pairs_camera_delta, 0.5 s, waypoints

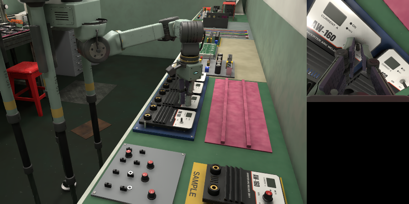R 122 -6 926, 0 89 45, 43 40 -81, 10. Base. Camera 1264, 0 -89 -45

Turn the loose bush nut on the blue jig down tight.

position x=+2 y=-1 z=+7 rotation rx=+0.1 ry=+58.4 rz=+29.5 grip=-1 | base forward=+0 left=+0 turn_left=+0.0
